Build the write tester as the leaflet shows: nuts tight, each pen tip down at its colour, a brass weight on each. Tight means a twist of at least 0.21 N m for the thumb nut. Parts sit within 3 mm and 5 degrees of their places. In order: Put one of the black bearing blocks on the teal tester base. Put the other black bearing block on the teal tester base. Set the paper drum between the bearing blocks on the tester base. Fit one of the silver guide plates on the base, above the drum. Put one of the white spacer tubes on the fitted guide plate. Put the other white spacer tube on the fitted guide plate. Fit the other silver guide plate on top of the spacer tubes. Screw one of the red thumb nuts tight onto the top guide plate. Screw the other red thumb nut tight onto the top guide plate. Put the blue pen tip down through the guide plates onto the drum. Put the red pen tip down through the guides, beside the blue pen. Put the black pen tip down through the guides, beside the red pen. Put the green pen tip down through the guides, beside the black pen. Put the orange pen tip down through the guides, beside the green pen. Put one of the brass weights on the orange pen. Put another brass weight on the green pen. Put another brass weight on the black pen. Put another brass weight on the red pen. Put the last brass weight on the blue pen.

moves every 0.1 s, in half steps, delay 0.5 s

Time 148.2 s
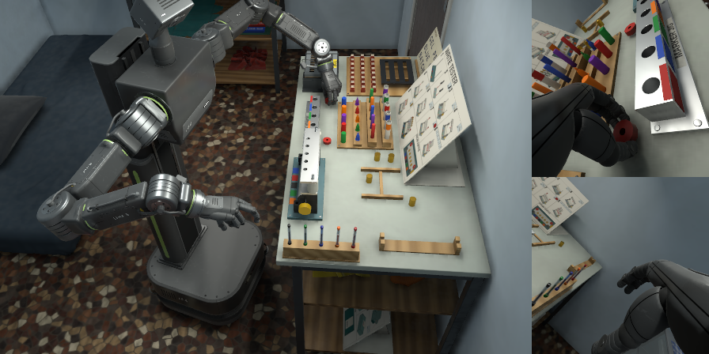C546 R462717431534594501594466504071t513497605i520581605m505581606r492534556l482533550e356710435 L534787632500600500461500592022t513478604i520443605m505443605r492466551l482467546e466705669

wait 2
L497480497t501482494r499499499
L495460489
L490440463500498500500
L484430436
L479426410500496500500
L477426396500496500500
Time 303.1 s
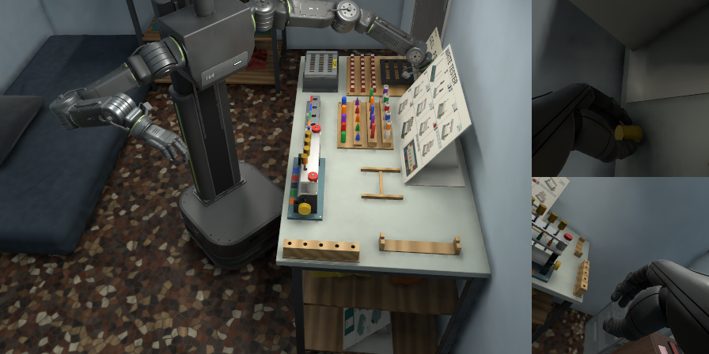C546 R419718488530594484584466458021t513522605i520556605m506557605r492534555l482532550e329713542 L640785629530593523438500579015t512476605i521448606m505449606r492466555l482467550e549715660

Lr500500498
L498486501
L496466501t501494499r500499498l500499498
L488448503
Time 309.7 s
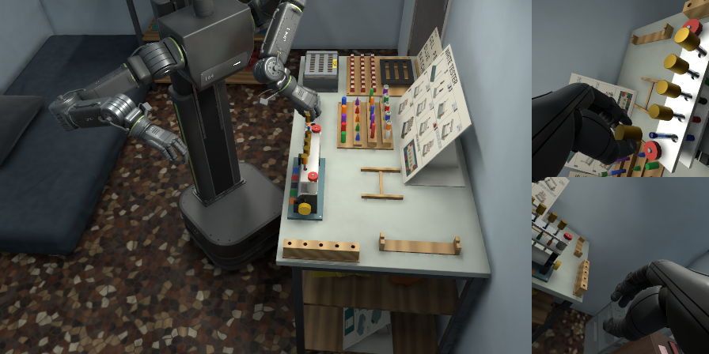C546 R419718488530594485584466458021t513522605i520556605m506557605r492534555l482532550e329713542 L509726536519593532414500551014t513475604i520449606m505450606r491464548l482465543e505652599

L499522504
L495520505
L490516509
L492510508
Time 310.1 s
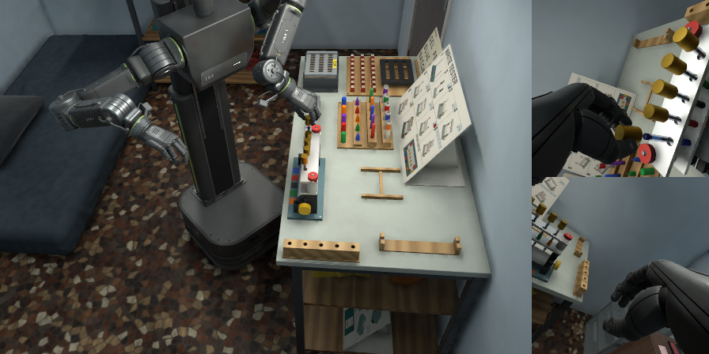C546 R419718488530594485584466458021t513522605i520556605m506557605r492534555l482532550e329713542 L509730536521594525414505551014t513475604i520449606m505450606r491464548l482465543e506652600

L496506507e505508495
L502506501e509512493
L508506498
L510506497
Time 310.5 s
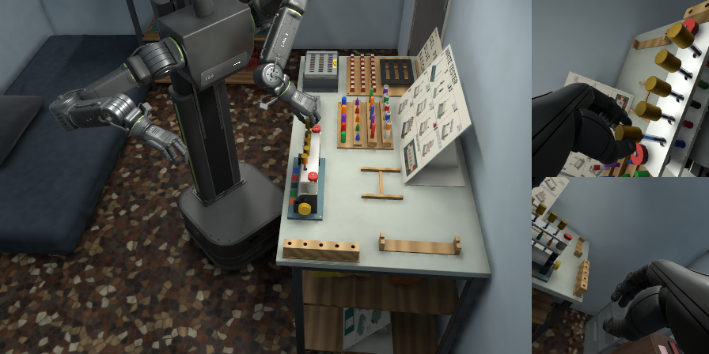C546 R419718488530594485584466458021t513522605i520556605m506557605r492534555l482532550e329713542 L509733537521595523414507551014t512475604i520449606m505450606r491464548l482465543e506653599

L506506500
L501504504
L497504505
L497504505
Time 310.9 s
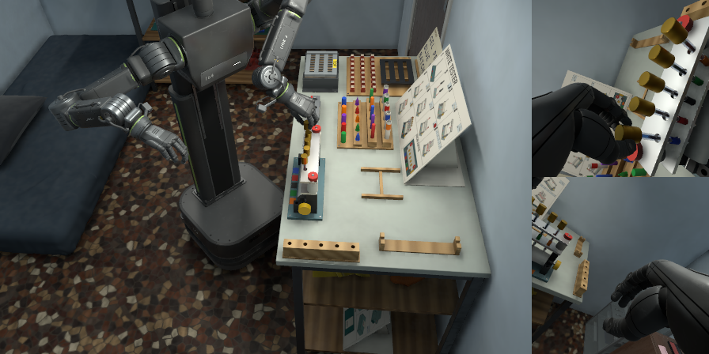C546 R418718488530594485584466458021t513522605i520556605m506557605r492534555l482532550e329713542 L508735537521595523414507551014t512475604i520449606m505450606r491464548l482465543e507654598

L499506504t501494499i499505499
Lt500498500i500502500m500501500
Lt500501500i500499500m500499500
Lt500501500m500498500
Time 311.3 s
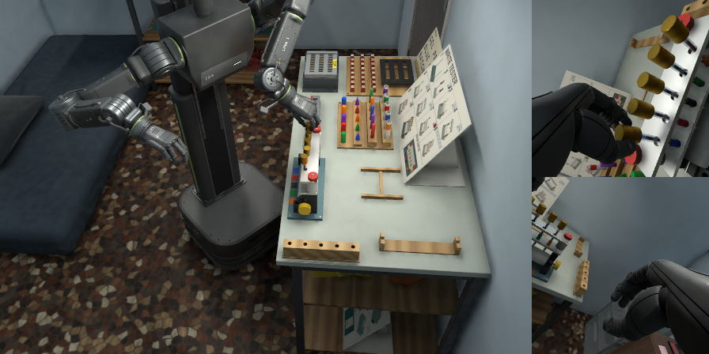C546 R419718488530594485584466458021t513522605i520556605m506557605r492534555l482532550e329713542 L509736537521595523414507551014t512475604i520449606m505450606r491464548l482465543e508655598

Lt500502500i500498500m500498500
L501492502t500502500i500497500m500497500
L501488502t500505500i500493500m500493500r500501501l500501501
L501488502t501505500i500492500m500491500r500501503l500500502
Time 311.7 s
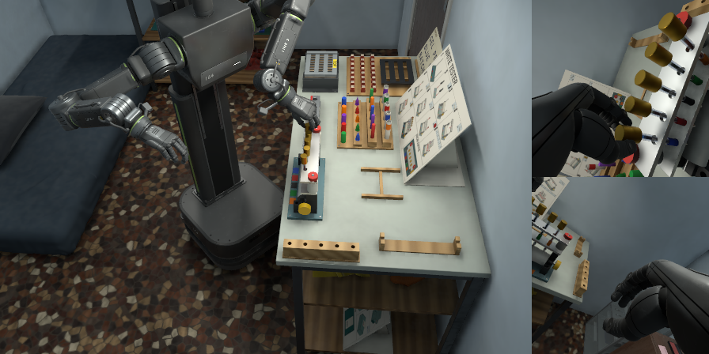C546 R419718488530594485584466458021t513522605i520556605m506557605r492534555l482532550e329713542 L509737537521595523414507551014t512476605i520449606m505450606r491464548l482465543e508656597

Lt501503500r500500503l501501504
Lm500497499r500501504l500501502
Lr500500503l501502503
Li499500499l500501503
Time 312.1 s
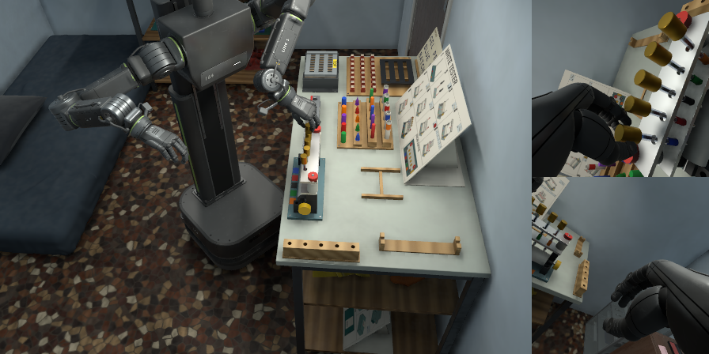C546 R419718488530594485584466458021t513522605i520556605m506557605r492534555l482532550e329713542 L509737537521595523414507551019t512478605i520447606m505447606r491464548l482465543e508656597

Lr500500502l501501503
L499488504
L501472502498500501500
L500466500495498504500t500501500r500501501
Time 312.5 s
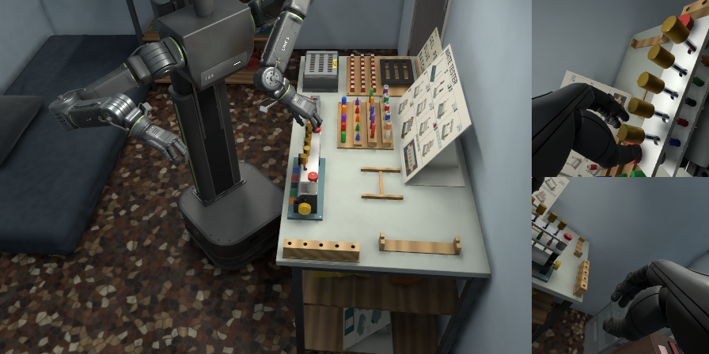C546 R419718488530594485584466458021t513522605i520556605m506557605r492534555l482532550e329713542 L509736537521595523414507551031t513482605i520439606m505439606r492465551l482466546e508655598

L500470494491494507500
L501480489486492510500
L500488485484490511500
L500492485483490513500
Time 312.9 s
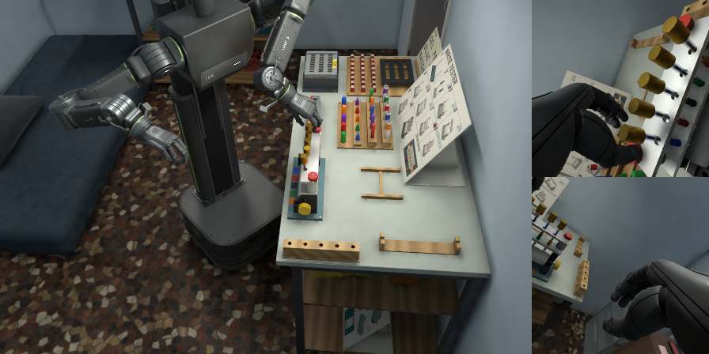C546 R419718488530594485584466458021t513522605i520556605m506557605r492534555l482532550e329713542 L509735537521595523414507551031t513482605i520439605m505439605r492465554l482468549e508655598

L500492485483490513500
L500492485483490513500
L500492485483492513500
L501492487483492513500
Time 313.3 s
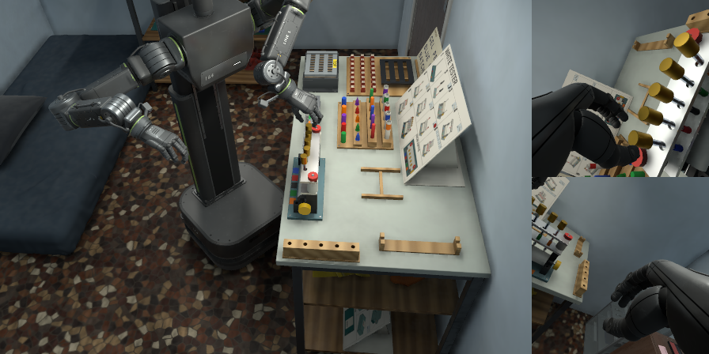C546 R418718488530594485584466458021t513522605i520556605m506557605r492534555l482532550e329713542 L509731535516597518412506548031t512483605i520439605m505439605r492466555l482468550e509653600

L501494487483492513500e508502506
L501504489487492512500
L502520493490494507500
L501536498
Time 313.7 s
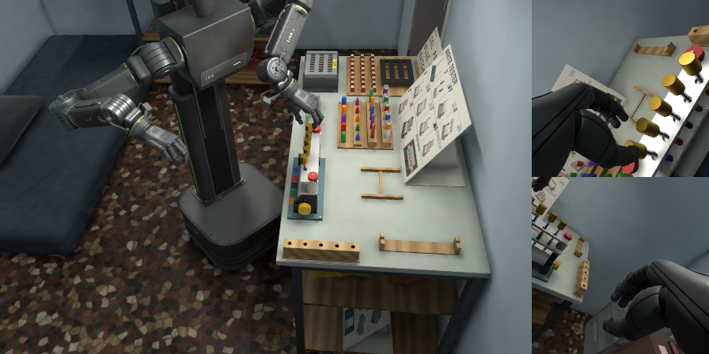C546 R419718488530594485584466458021t513522605i520556605m506557605r492534555l482532550e329713542 L508730532508599510409504542032t512483605i520439605m505439605r492466555l482468550e511654601

L500544500
L499538502t500494500i500504500m501505500
L499526502t500488500i500510500m501511500
Lt500488500i500511500m500512500
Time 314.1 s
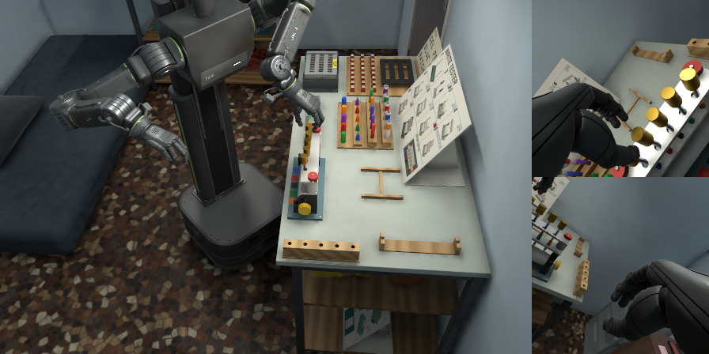C546 R419718488530594485584466458021t513522605i520556605m506557605r492534555l482532550e329713542 L508730529501600502407500538032t512483605i520439605m505439605r492466555l482468550e513654602

Lt500494500i500506500m500502500
L497498505t501496499i500500499m500501499
L493492506t501492497i500500499m500502498r500500497l500500498
L491490507t501494497
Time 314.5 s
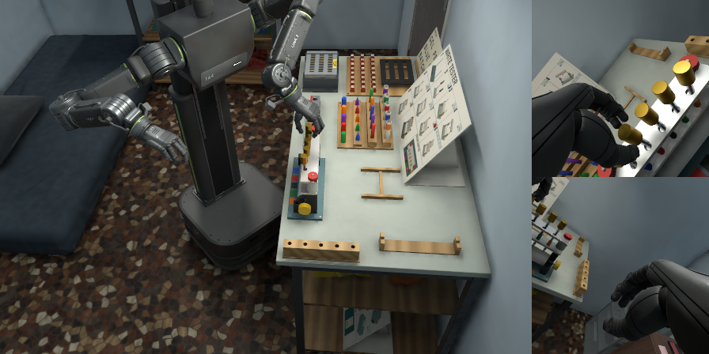C546 R419718488530594485584466458021t513522605i520556605m506557605r492534555l482532550e329713542 L508736528500600500407500537027t513480605i520441605m505441605r492466555l482468550e513657600

L493490506t500494499i499504500m500505499
L499494504t500495499r500500498l501499498
L506498500i499504499r500500498
L510500497t500493498r500500498
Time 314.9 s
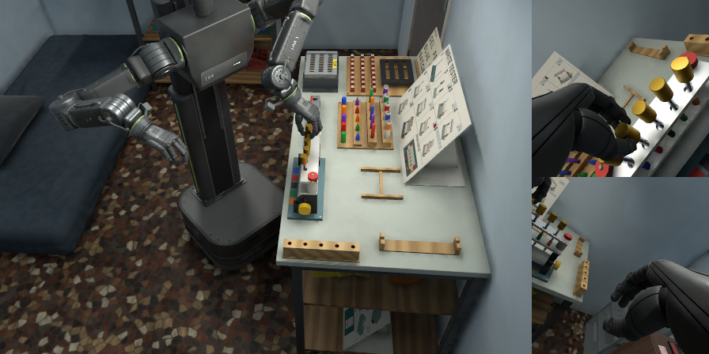C546 R418718488530594485584466458021t513522605i520556605m506557605r492534555l482532550e329713542 L508737529500600500407500537015t513474605i520446605m506447605r492466555l482468550e513658599

Lt500492498r500499498l500499499
L504500501t500491497i500504499m499504498l500500498
L501502504r500499498l500500498
L499504504l500499498
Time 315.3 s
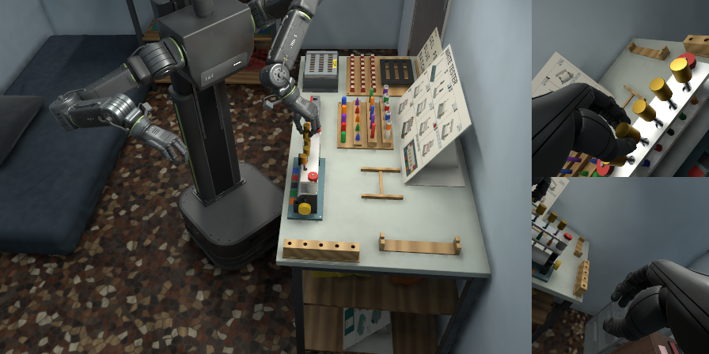C546 R418718488530594485584466458021t513522605i520556605m506557605r492534555l482532550e329713542 L507736529500600500407500537014t513474605i520447606m506448605r492466552l482467547e513657600

L499504504t501492498r500499498l500499499
L499504504t500496499i499502499m500502499r500500499
L499504504t500501500i499500500m501500500r500500501l500501501
Li500499500m500499500
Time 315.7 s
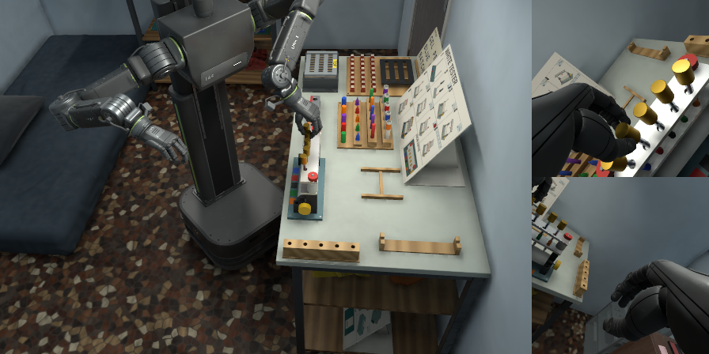C546 R419718488530594485584466458021t513522605i520556605m506557605r492534555l482532550e329713542 L508736528500600500407500537014t512474604i520447605m505448605r492465550l482466545e513658600

L501500504t500501500i500498500m500498500
L501496502t500502500i500497500m500497500
L501490502t500503500i500497500m500497500e494492502
L500476500t500506500i500494500m500493500r500501502l500500501
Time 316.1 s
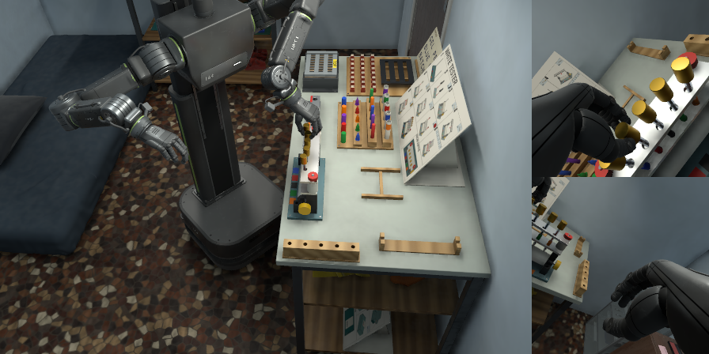C546 R419718488530594485584466458021t513522605i520556605m506557605r492534555l482532550e329713542 L508737528500600500407500537014t512474604i520447605m505448605r492464548l482466544e513658599

L499458498i500496500r500502503
L496452478501504502500t500504500i500497500l500499503
L492460450501508502500r500501503l500500503
L488470418500512500500i500499500
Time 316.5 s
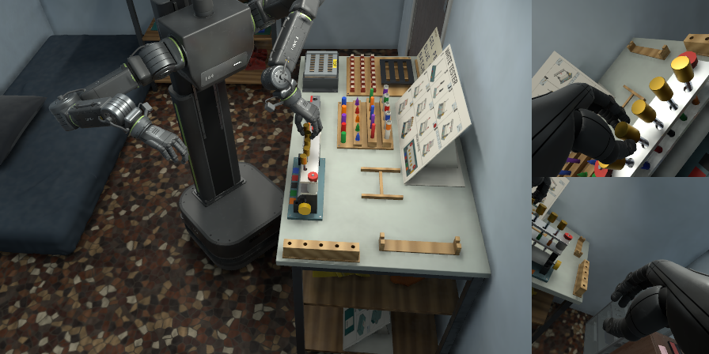C546 R419718488530594485584466458021t513522605i520556605m506557605r492534555l482532550e329713542 L508737528500600500407500537019t512476604i520444605m505445605r492465549l482467545e514658599

L483478395500514500500t501501500e473558439
L483482393498516501500r500500502l501501502e478574436
L487486408498514501500e482576443
L492490436e484560459
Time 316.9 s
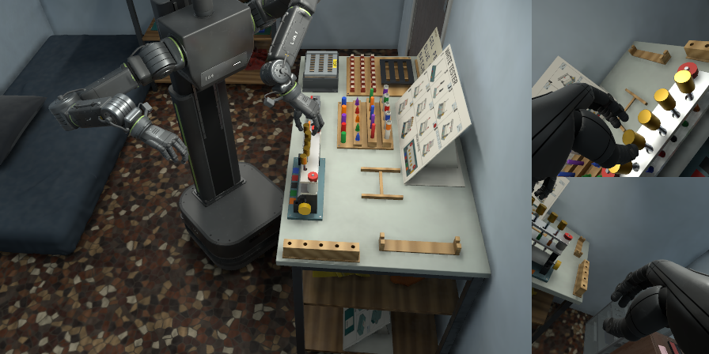C546 R418718488530594484584466458021t513522605i520556605m506557605r492534555l482532550e329713542 L508731526500600500407500538030t512481604i520439605m505439605r492466552l482466547e513656600

hold
L499498488498502499500
hold
hold
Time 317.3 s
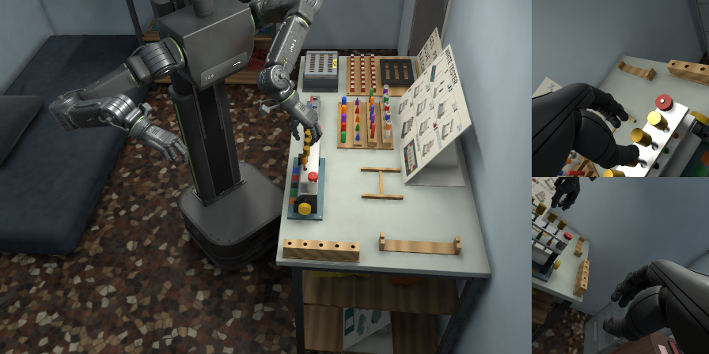C546 R418718488530594485584466458021t513522605i520556605m506557605r492534555l482532550e329713542 L505727510500600501411499545031t513482604i520439605m505439605r492467555l482467549e509663592

hold
hold
L499520502e507520494
L497540503e512536490
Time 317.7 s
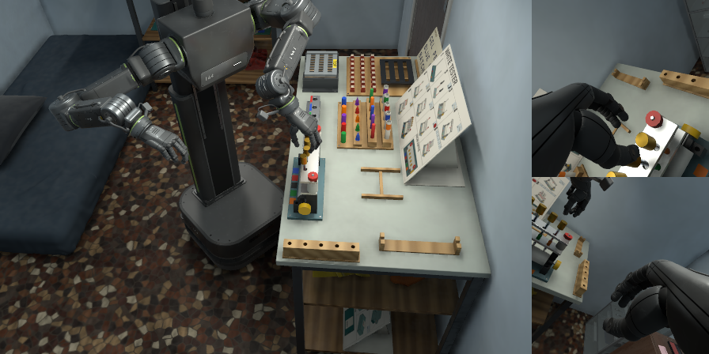C546 R419718488530594484584466458021t513522605i520556605m506557605r492534555l482532550e329713542 L504727503500600500412500548031t513482604i520439605m505439605r492467555l482468550e507670587

L499554502e518550489
L499554502t500498500i500503500m500503500e518554491
L501538502t500492500i500508500m500508500e514546492
L501522502t500488500i500512500m500512500
L501508504t500489500i500511500m500511500
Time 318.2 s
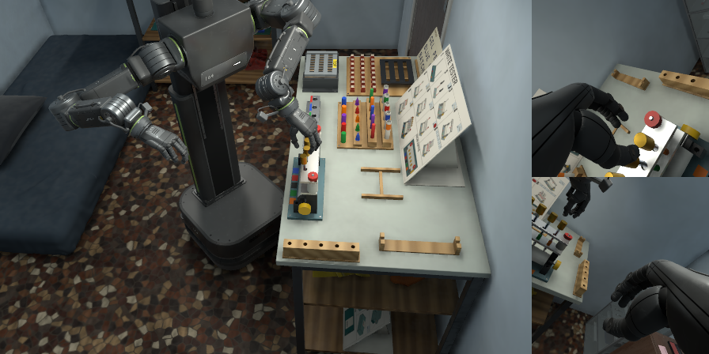C546 R418718488530594485584466458021t513522605i520556605m506557605r492534555l482532550e329713542 L504728503500600500412500548031t513482604i520439605m505439605r492467555l482468550e507671587

Lt500497499i500501499m500501499
L501496504t501493497i499501499m500501498r500500498l500500498
L505494503i499500499e504510499
L509490504t500491498i499505499m500505499r500500497
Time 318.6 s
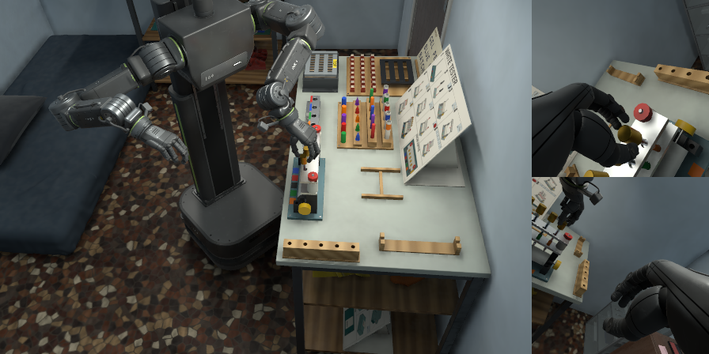C546 R419718488530594485584466458021t513522605i520556605m506557605r492534555l482532550e329713542 L504736503500600500412500548022t513478604i520444605m505444605r492467555l482468550e510679585

L511492503t500493499l501500498
L507494504r500500498
Lm500505498r500500498l501500498
L496496507
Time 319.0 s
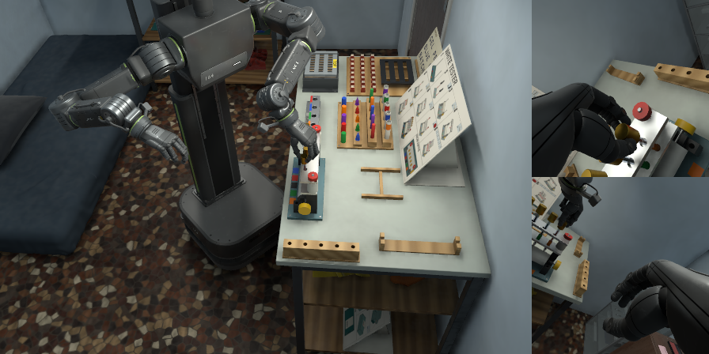C546 R418718488530594485584466458021t513522605i520556605m506557605r492534555l482532550e329713542 L504737503500600500412500548015t513474604i520447605m505447605r492467554l482467549e511680585

L490498509t501491497r500500498l500500498
hold
hold
L502498499t500492498r499499499l500499499
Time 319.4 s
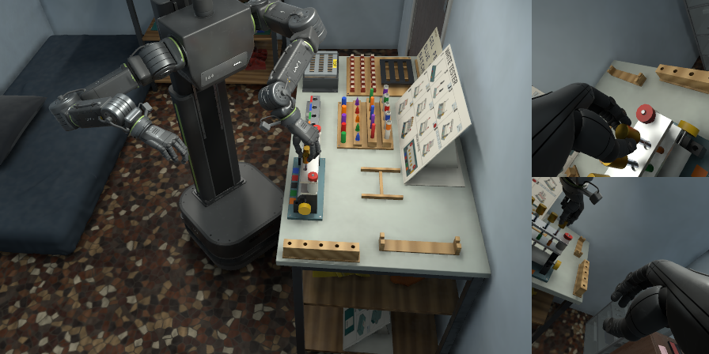C546 R419718488530594485584466458021t513522605i520556605m506557605r492534555l482532550e329713542 L505736503500600500412500548014t513475605i520448605m505448606r492467552l483467547e512681586

L507498496
L507500496
hold
L501502502i500503499r500499499l500499499
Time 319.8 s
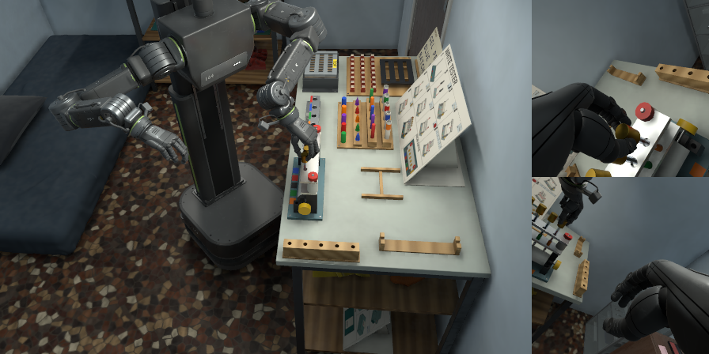C546 R419718488530594485584466458021t513522605i520556605m506557605r492534555l482532550e329713542 L504736504500600500412500548014t513474604i520448605m506448605r492467550l483467545e512681586

L499504504
L499504504
L499506504t500494498m500503499
L501504504t500498500i500501500m500501500
